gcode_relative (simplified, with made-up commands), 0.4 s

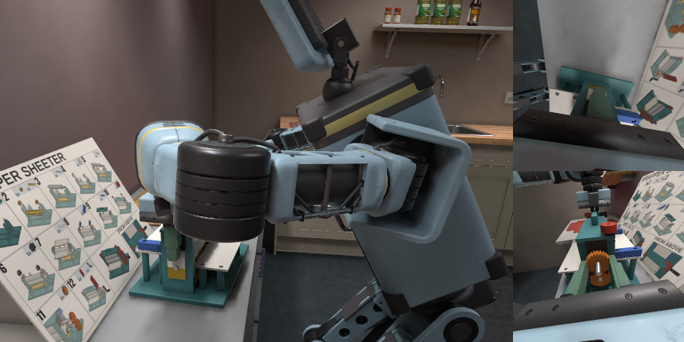R 422 -47 115, 13 98 -14, 99 -11 13, 38. L 449 205 113, -1 0 -100, 99 -10 -1, 0. Base. Camera 256 834 471, 5 -96 -27, -100 -6 3

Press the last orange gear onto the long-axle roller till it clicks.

T1 G91 G1 X1.6 Y11.9 Z0.6 A0.0 B-0.4 C0.4 S24.0
T2 G91 G1 X-0.8 Y-7.4 Z0.3 A0.0 B0.0 C0.0 S0.1
